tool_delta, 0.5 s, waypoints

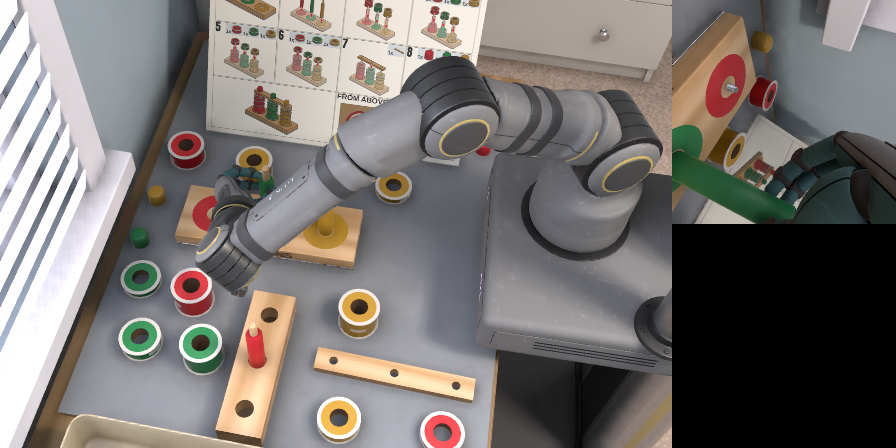R -85 958 714, 58 52 63, -73 0 68, 15, tips 12 25 104, 21 52 104, 5 53 104. Base. Camera 1848, 1 83 56, 100 -2 0

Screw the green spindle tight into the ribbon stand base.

R500502500521500513486t505529487i498489496m499488495 B500500500
